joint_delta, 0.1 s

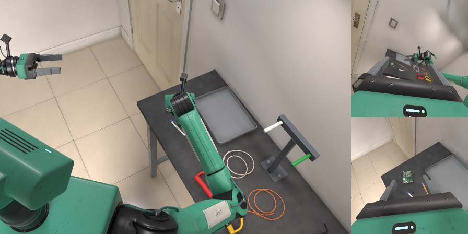R joints 36 33 -34 110 -150 78 24, 679 -197 170, 67 17 -72, 29 -96 4, 72. L joints 24 44 -4 119 -78 56 -8, 564 212 374, 43 -90 -10, -80 -43 42, 110. Torso joints 729. Camera -52 -297 1159, 54 8 -84, 21 -98 5

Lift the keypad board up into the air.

R500460474437470487514500 L500500500500501500500500
